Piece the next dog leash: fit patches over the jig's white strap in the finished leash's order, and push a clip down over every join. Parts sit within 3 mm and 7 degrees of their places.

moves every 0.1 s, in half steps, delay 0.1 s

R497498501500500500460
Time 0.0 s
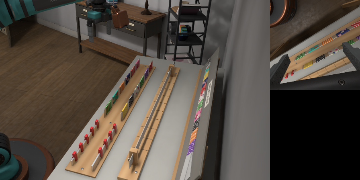C532 R460624570500600500559500581110

R499502497500490500460
R503508492500474500460
R507518483500460500460
R510526478500452500472
R516536472501450498500
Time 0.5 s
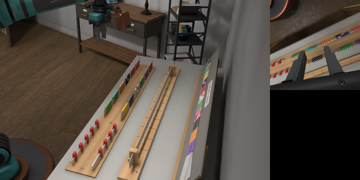C532 R461626568500600500547500588030

R518542469501450498500
R520548465500450500500
R520550465500450500500
R521554464500450500500
R522554467501450498500
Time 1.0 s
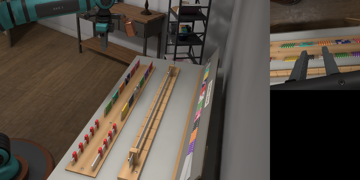C532 R466636562499600500512500599030

R520554465499450497500
R520554465499450497500
R519554467498450499500
R518556469500450500500
R520556470500450500500
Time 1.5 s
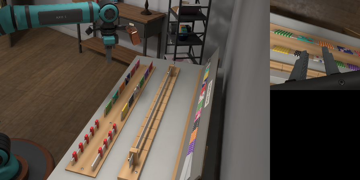C532 R471648555500600500475500597030

R517558470500450500500
R516558472500450500500
R515560474500450500500
R513560477500450500500
R513562480501450498500
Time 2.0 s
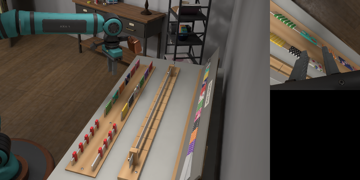C532 R475660549500600500442500582030

R510562480501450498500
R509564482501450498500
R506564487500450500500
R504566491500450500500
R502564494498450499500
